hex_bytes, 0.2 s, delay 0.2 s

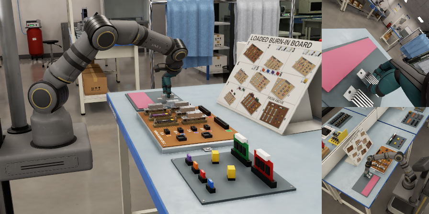R 17 346 1457, 0 100 0, -24 0 97, 18, tips 13 25 104, 17 55 105, 4 56 105. Base. Camera 1185, -1 26 96, 100 3 0

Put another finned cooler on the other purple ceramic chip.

8C15F07CC800800800F60800800800800800800800800800800800800
